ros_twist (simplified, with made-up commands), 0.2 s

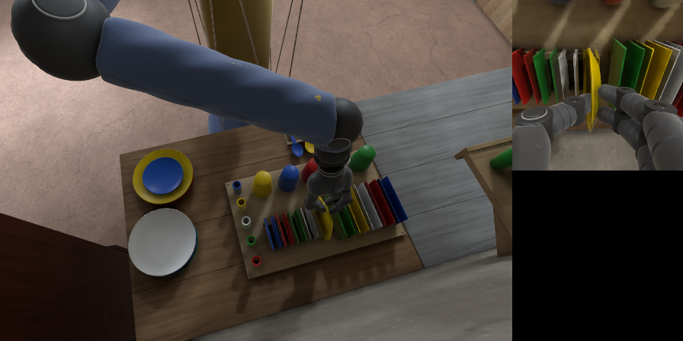R 839 -43 147, 26 9 -96, 8 99 11, 1, tips 0 -14 178, 15 9 177, -15 10 177. Base. Camera 983 -315 927, -37 14 -92, 33 94 1

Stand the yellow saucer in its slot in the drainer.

twist: {linear: {x: -0.001, y: -0.002, z: 0.000}, angular: {x: 0.00, y: -0.02, z: 0.00}}
gripper: {position: 0.006}
thumb: {thumb_x: 0.000, thumb_y: -0.016, thumb_z: -0.004}
index: {index_x: 0.000, index_y: 0.017, index_z: 0.001}
middle: {middle_x: 0.000, middle_y: 0.016, middle_z: 0.001}
cmd_vel: {linear: {x: 0.000, y: 0.000}, angular: {z: 0.00}}
